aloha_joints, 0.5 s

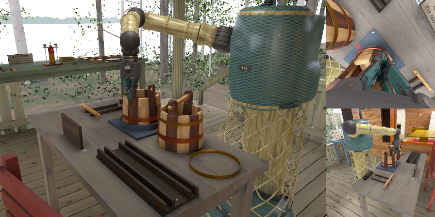R joints 112 52 65 111 -80 -78 27, 694 -244 959, 0 0 -100, 48 -88 0, 0. Torso joints 623. Base. Camera 1326 687 1271, -63 -71 -32, -75 66 1
[1.948, 0.907, 1.130, 1.946, -1.404, -1.363, 0.467, 0.00, 0.623, 0.000, 0.000, 0.000]

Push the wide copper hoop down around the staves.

[1.943, 0.897, 1.125, 1.937, -1.407, -1.355, 0.468, 0.00, 0.623, 0.000, 0.000, 0.000]
